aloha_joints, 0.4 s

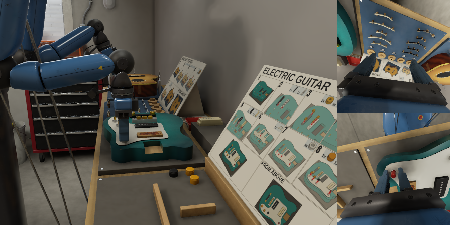R joints 5 -23 123 0 -100 4, 289 -233 949, 0 0 -100, 14 99 0, 27. L joints 21 -21 140 8 -98 -18, 352 286 1065, 37 0 -93, 0 100 0, 94. Torso joints 839. Base. Camera 151 -1036 1260, 32 90 -28, 94 -33 1
[0.361, -0.362, 2.440, 0.136, -1.717, -0.319, 1.00, 0.079, -0.406, 2.146, -0.002, -1.743, 0.063, 0.29, 0.839, 0.000, 0.000, 0.000]

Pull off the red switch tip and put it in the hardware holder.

[0.363, -0.361, 2.439, 0.137, -1.718, -0.320, 1.00, 0.078, -0.405, 2.147, -0.003, -1.744, 0.063, 0.05, 0.839, 0.000, 0.000, 0.000]
